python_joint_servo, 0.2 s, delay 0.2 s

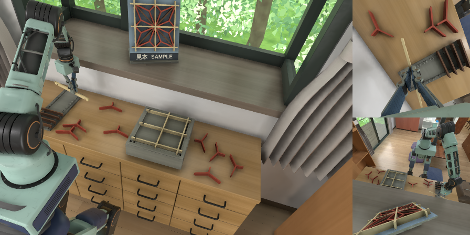R joints -15 59 15 75 -18 48 -41, 584 241 108, 1 0 -100, -97 25 -1, 5. Torso joints 285. Base. Camera -269 -451 934, 71 11 -69, 26 -96 12
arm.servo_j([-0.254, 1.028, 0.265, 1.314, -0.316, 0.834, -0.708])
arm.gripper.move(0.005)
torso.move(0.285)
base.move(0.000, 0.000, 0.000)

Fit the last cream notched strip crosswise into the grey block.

arm.servo_j([-0.124, 0.871, 0.203, 1.581, -0.244, 0.719, -0.572])
arm.gripper.move(0.000)
